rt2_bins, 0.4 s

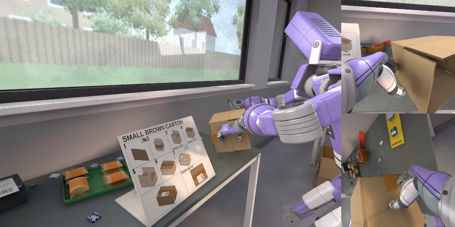R 474 -282 144, -6 100 -8, 49 -4 -87, 58, tips 17 11 124, 22 85 126, 4 83 125, -12 84 121. L 442 3 147, -10 -57 -81, -98 17 0, 58, tips 15 -10 125, 21 -83 126, 4 -84 125, -13 -84 121. Base. Camera 423 967 477, 33 -92 -22, -94 -34 2

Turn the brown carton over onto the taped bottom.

0 131 131 121 128 206 94 99 127 128 128 127 127 128 128 128 128 128 128 128 127 132 121 128 128 128 90 128 128 128 128 128 128 128 128 128 128 128 128 128 128 128
